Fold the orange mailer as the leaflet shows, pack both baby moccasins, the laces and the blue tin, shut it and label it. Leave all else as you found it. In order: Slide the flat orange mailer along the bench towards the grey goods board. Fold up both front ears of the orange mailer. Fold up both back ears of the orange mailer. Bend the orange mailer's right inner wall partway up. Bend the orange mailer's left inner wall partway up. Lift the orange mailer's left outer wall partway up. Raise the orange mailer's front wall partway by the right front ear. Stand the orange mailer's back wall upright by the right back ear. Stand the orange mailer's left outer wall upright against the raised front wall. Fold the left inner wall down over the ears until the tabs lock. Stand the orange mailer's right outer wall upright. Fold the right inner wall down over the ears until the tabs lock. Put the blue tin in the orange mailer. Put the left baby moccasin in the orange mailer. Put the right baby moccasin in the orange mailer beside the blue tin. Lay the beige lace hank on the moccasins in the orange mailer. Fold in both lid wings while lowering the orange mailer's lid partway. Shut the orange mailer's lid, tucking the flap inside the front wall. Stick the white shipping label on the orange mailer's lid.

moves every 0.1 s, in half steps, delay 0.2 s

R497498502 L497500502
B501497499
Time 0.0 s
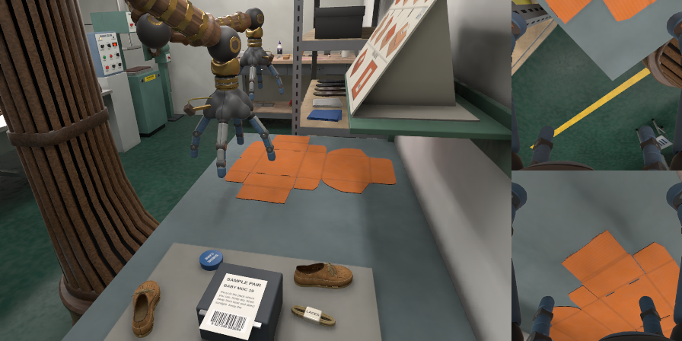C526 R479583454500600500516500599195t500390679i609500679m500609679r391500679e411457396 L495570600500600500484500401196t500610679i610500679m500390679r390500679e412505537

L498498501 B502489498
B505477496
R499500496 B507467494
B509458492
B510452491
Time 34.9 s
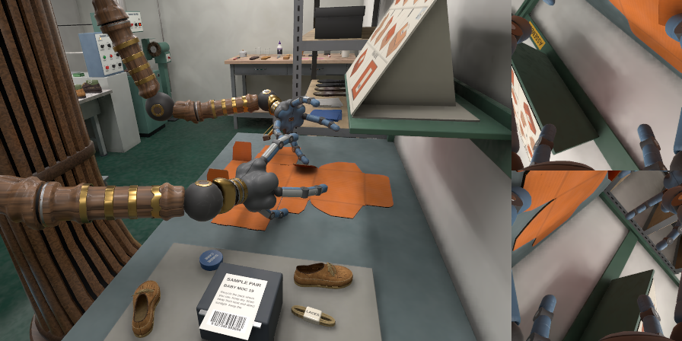C526 R516594439567519572513402514190t500395679i604500679m500605679r396500679e369556370 L540583500546519413491598516192t500607678i604500679m500396679r395500679e402572551

L514526557t500498501
L506558528
L498576501
R500502510 L494552485
R501500514 L494516482
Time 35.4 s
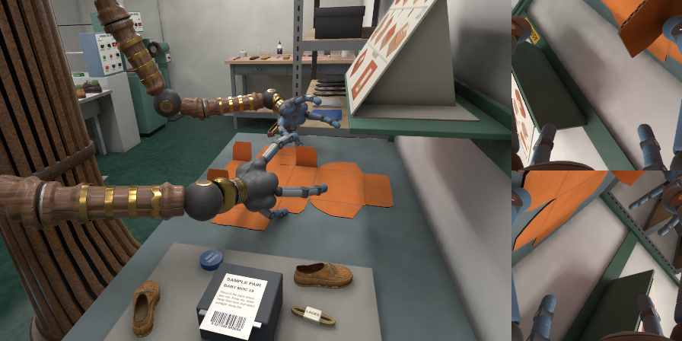C526 R516594439567519572513402514190t500395679i604500679m500605679r396500679e369556370 L543590513546518413491598516190t500605679i604500679m500396679r395500679e409570555

R499492513e507500502 L495500486
R499484513e506498498
R499472513e506494495
R499462516t500501500e507490492
R504456522t500505502e513488491
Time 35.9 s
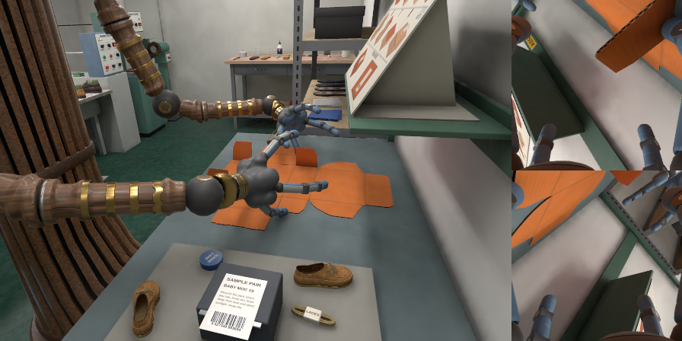C526 R517592441567520571513402515195t500387676i604500679m500605679r396500679e370555368 L543594511546519414492598518189t500604679i604500679m500396679r395500679e408571554

R505454531t500509503e518488491
R508456544t500511504e525490497
R511460552t500513504e528494507
R508476544t500512503 L495502494
Rt500506502
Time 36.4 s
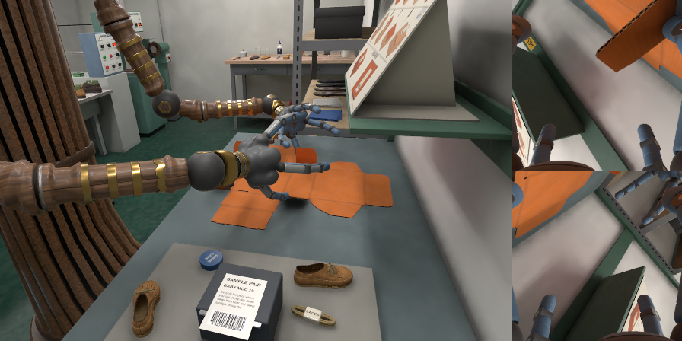C526 R518581446567522571514402517194t500391677i604500679m500605679r396500679e374547360 L543594511547520414493598519190t500605679i604500679m500396679r395500679e408571554

hold
Rt500495500
Rt500493499
Rt500491498
R502502509t500489497
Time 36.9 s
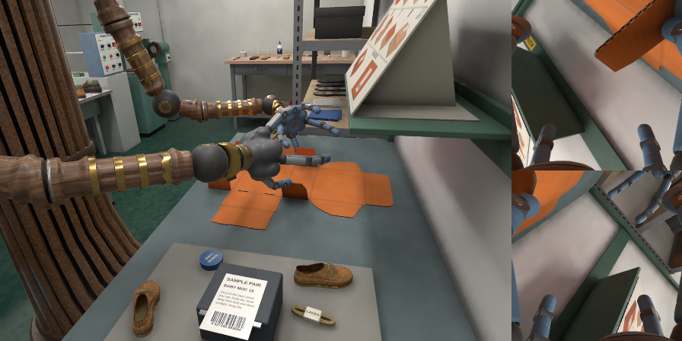C526 R519579450567520572513402515181t500404681i604500679m500605679r396500679e377546360 L543594511547520414492598518189t500604679i604500679m500396679r395500679e408570554

R507500530t500488497 L498500497
R512500553t500487496 L498500501
R517508567t500484496
R518520569t500481495e533522548
R517530567t500477494e529528553 Lt500500499
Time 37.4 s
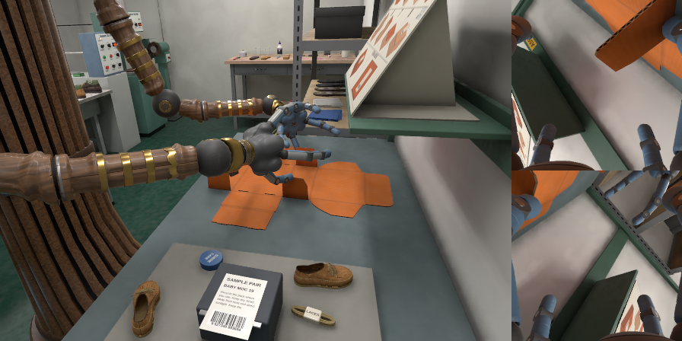C526 R521578456567520572513402514178t500407681i604500679m500605679r396500679e380545361 L543594511546519414492598518190t500605679i604500679m500396679r395500679e408570554

R516538563t500474493e522532561 L499500498
R512536553t500491497e515534561
R505540541t500497499 Lt500502500
R503536528t500502501 Lt500502500
R501520512t500505502 L496492501t500498500i498500500m500502500r502500500
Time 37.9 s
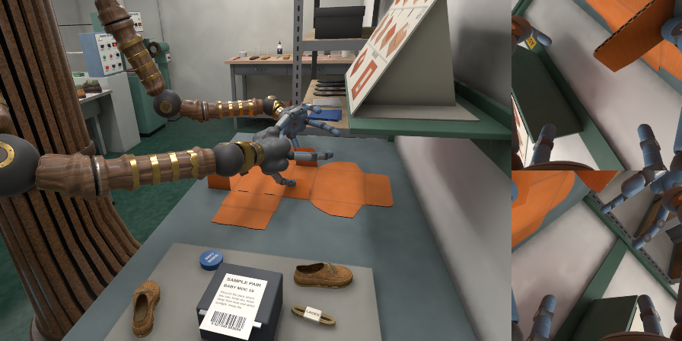C526 R526587473567519572513402514195t500383675i604500679m500605679r396500679e388551374 L543594511546519413491598517189t500603678i604500679m500396679r395500679e408570554

R493484488t500502500 L492456516505500504500t500491500i492500500m500508500r507500500
R488450464t500500499e494472452 L486416532510500507500t500496501i489500500m500511500r511500500e496500515
R482442439t500501500e485466439 L478398538516500508500t500502500i489500499m500511499r510500499
R476458426t500503501e469480451 L472404536520500510500t500505500i489500499m500511499r510500499
R470484412t500504502e449504471 L463426527525502514500i489500500m500511500r511500500
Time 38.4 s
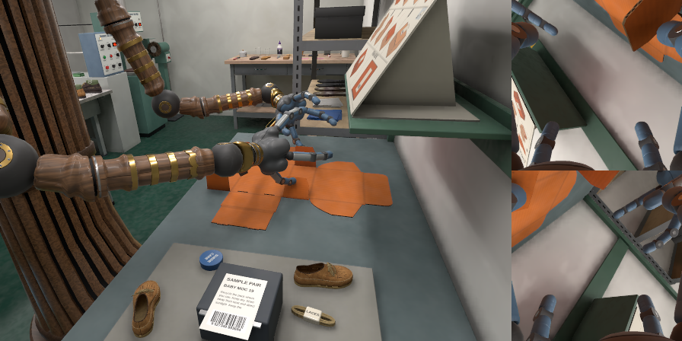C526 R525584470567519572513402514194t500391677i604500679m500605679r396500679e387551373 L541583516546525415488597522175t500600679i595500679m500405679r404500679e407571556

R466504403e437518485 L455450520529502516500i487500500m500513500r512500500
R455512404502502499500e426520487 L449470512530500518500i487500500m500513500r512500500
R442512411500506500500e419512480 L448484506533500518500i488500500m500512500r512500500
R427510424500510500500e414496467 L448490503533502518500i495500500m500505500r510500500
R416510433500512500500e405492465 L448494501531502519500i495500500m500505500r505500500
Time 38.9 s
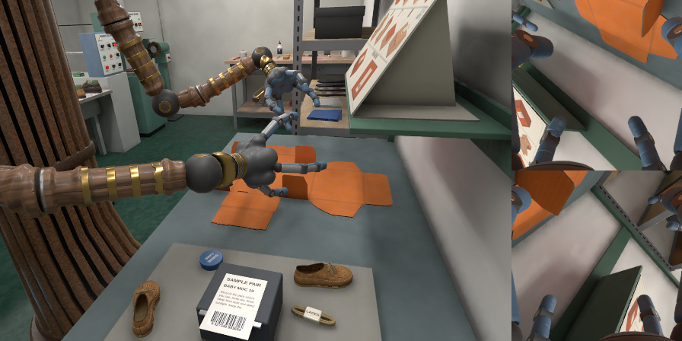C526 R515583445569518570513402513190t500395679i604500679m500605679r396500679e372550363 L530569523541553426474585546160t500604679i576500679m500424679r422500679e406571557

R411510436500512500500e396498477 L450498497533502518500t500491501i496500500m500504500r503500500
R409510437500512500500e393502489 L454504492534502520500t500478501i484500499m500516499r514500499
R413512440500512500500e393502499 L458510484534500520500t500486500i499500500m500501500r502500500
R421518446500510500500e401506513 L462516476533500518500t500488499
R446538470500506500500e436522535 L466524468533502518500t500490499
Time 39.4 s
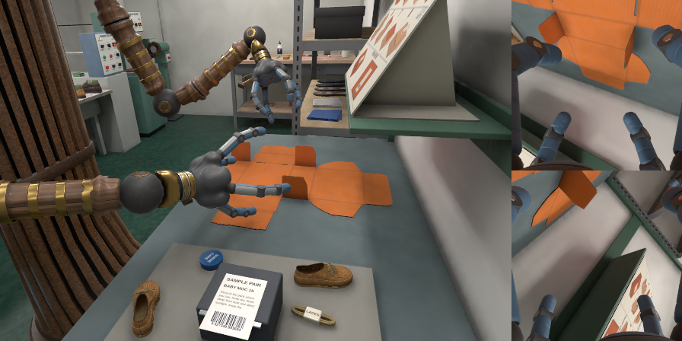C526 R492585426577518561514402511190t500395679i604500679m500605679r396500679e343550356 L516570523529579446462561569133t500588680i564500678m500436678r435500679e408570556

R474552495500502500500e473534547 L472530461531502519500t500485499
R494538505e495524534 L480530463527500517500t500492500i490500499m500510499r510500499e528488507
R500514503e504508509 L487528465522500513500t500485499i476500496m500524496r524500496e529486533
L488528469520500510500t500497500i503500500m500497500r497500500e532482544
L485534459521502512500e541476542
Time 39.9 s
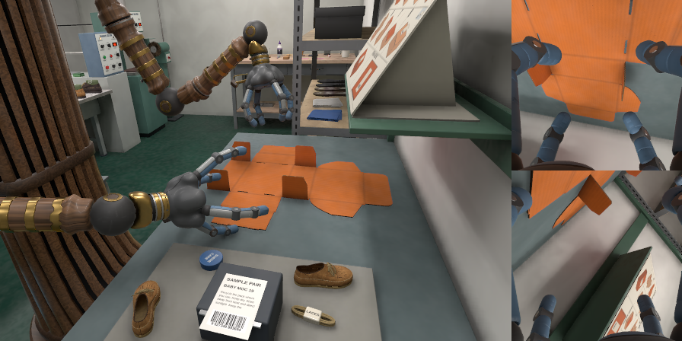C526 R483594420580518558515402510188t500397680i604500679m500605679r396500679e327555364 L508577514516595472454532583117t500572679i564500678m500436678r436500678e412569554

Rt500497499 L482544449523502515500i515500502m500485502e556466539
Rt500496499 L484560447526500515500e560464531
Rt500496498 L487578455522500513500e544476505
L490592465515500511500e514494485
Rt500495498 L493600483e488510484
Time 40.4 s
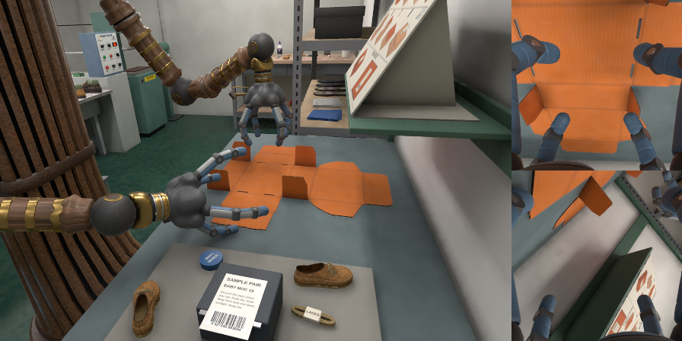C526 R483595421580518558515402511187t500398680i604500679m500605679r396500679e327555364 L504591502504600495452506587120t500569679i569500679m500430679r431500679e424562564

L495596496
Rt500494499 L497578502
L498558501499500498500
L498544501
Rt500494498 L498530501
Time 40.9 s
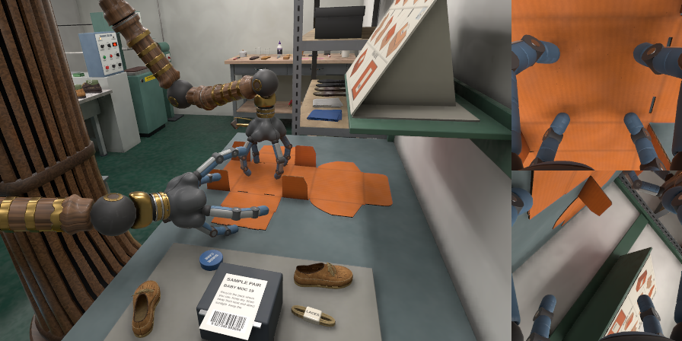C526 R483594421580518558515402511188t500397679i604500679m500605679r396500679e327555364 L503616499499600500451500587120t500569679i570500679m500430679r430500679e422563561

Lr500499501
Lr500499501
hold
Rt500494498 Li499499502m499499501r499498502
R503500508 Lt500501501
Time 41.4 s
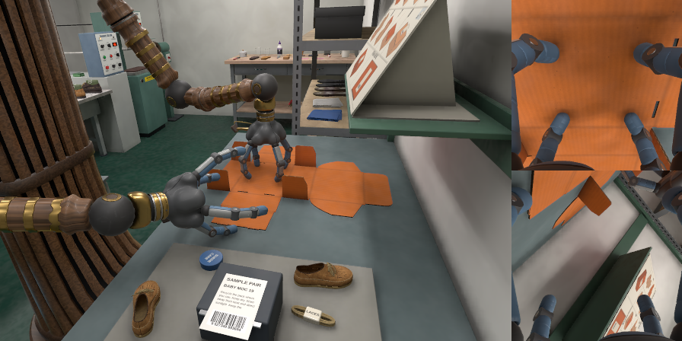C526 R482594421580518558515402511189t500396679i604500679m500605679r396500679e328555364 L503618499500600499451501587119t500570678i570500678m501431678r431501678e421564561

R509500518500498500500t500493498
R512502526 Lr499497502
R511502525
R507498520 L496530501i498499502m498498501
R503490518
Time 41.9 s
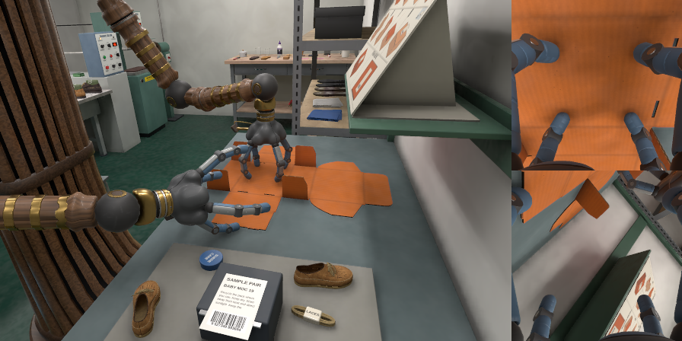C526 R484594424579519558515402511189t500396679i604500679m500605679r396500679e330554363 L503617499500600500451500587119t500570679i570501678m501431678r431501678e421564561

R503482518
R503472520 Li498498502r498496502
R503468525t500502501
R505470531t500506502e514488485
R504472536t500509503e517492490 Li498498502m498497501r498495502
